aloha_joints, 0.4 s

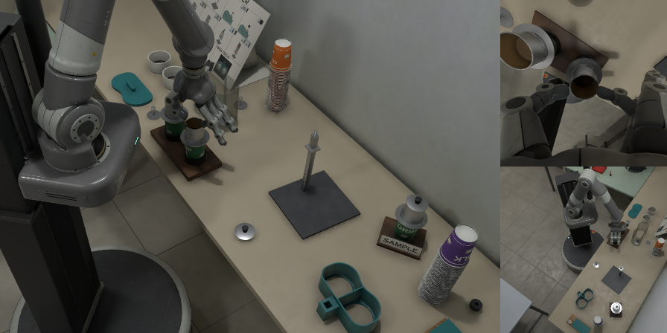R joints -54 18 3 135 -9 31 68, 263 307 172, -1 1 -100, 95 -32 -1, 45, tips 0 -35 158, 30 111 168, 0 33 160, -30 108 169. Torso joints 789. Base. Camera 530 -823 1217, -6 69 -73, 99 15 6
[-0.936, 0.308, 0.048, 2.364, -0.154, 0.541, 1.186, 0.29, 0.000, -0.035, 0.158, 0.030, 0.111, 0.168, 0.000, 0.033, 0.160, -0.030, 0.108, 0.169, 0.789, 0.000, 0.000, 0.000]

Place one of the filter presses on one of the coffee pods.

[-0.941, 0.303, 0.047, 2.320, -0.167, 0.599, 1.181, 0.30, 0.000, -0.037, 0.158, 0.030, 0.124, 0.158, 0.000, 0.033, 0.160, -0.030, 0.123, 0.158, 0.789, 0.000, 0.000, 0.000]
